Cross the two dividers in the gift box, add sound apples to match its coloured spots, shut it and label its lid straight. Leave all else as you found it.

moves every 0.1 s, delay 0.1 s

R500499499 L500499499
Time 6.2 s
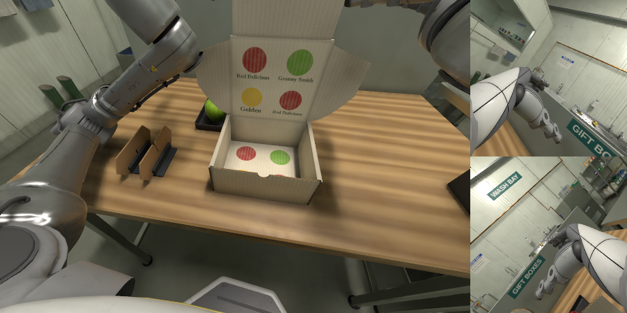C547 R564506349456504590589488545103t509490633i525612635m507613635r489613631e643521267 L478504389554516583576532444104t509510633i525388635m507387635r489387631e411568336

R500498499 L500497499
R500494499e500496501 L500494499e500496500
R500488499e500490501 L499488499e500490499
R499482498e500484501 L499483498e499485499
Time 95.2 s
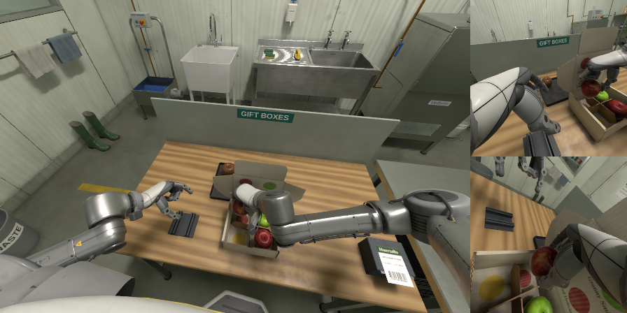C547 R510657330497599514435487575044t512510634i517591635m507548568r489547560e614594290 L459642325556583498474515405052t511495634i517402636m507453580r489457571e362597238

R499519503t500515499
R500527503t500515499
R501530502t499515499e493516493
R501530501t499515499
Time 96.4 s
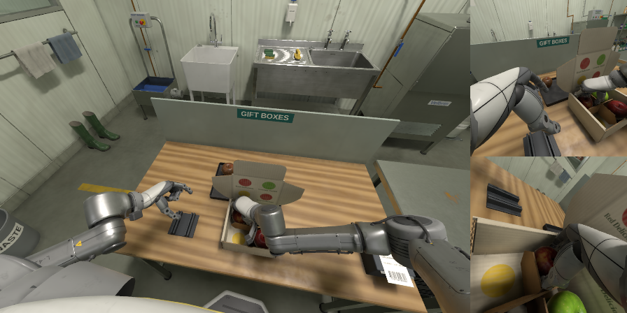C547 R509681332497599515436487575044t512510634i516591635m507548568r489547560e608609282 L459642325556583498474515405052t511495634i517402636m507453580r489457571e362597238

Rt499515499
Rt499512500i501488500 L502499500t500503500i500498500
Rt499505500i500495500 L506498507499503501500t499505500i499495500
Rt500499500i500501500 L511496517499507503500
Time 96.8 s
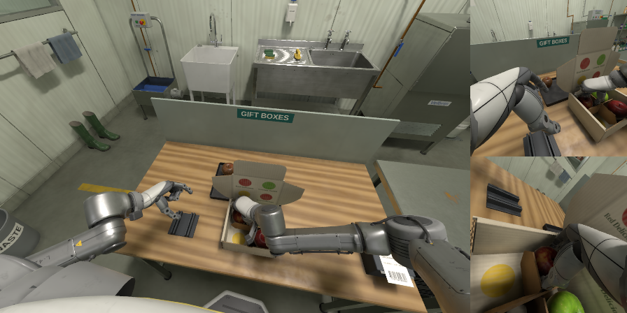C547 R509681332497599515436487575044t512509634i516591635m507548568r489547560e609609282 L459642325556583498474515405054t511497634i516401636m507453580r489457571e362597241

R500499500 L517495529499511504500i500498500
R500497500i500501500 L522494537499514505500
R501490500t500499500i500501500 L525494541499517506500
R501481499t500498500i500503500e504486510 L527494542499518506500
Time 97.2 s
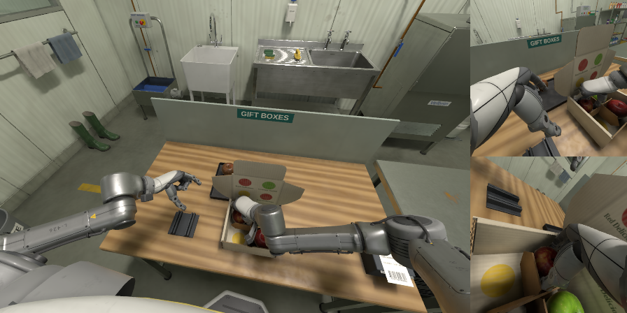C547 R509680332497599515436487575047t511507634i516592635m507548568r489547560e609608282 L466641337549586487457511410059t510500634i516398636m507453580r489457571e362589271

R501475498t499497500i500504500 L527496538500518506500
R501474497m500499502r500499502 L527498534501518505500
R508474495500500502500t500499500i500502500m500499505r500498505 L528501528502519504500
R517475491500500505500t500501500m500499506r500499506 L529504524503519503500
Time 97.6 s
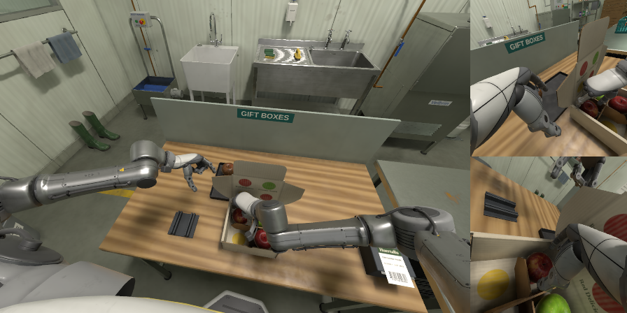C547 R510670331497599515436486575051t511505634i516596635m507548569r489546562e613601284 L477641352538589476434507425059t510500634i516398636m507453580r489457571e372581298

R532478485499501508500t500501500m500500507r500499506 L529506519504518503500
R545481479499502509500m500500507r500499505e548487463 L529507515505518502500
R552484477499504510500r500498504e550486454 L529509510505518501500
R553484477499506510500m500500503 L529510507505518501500
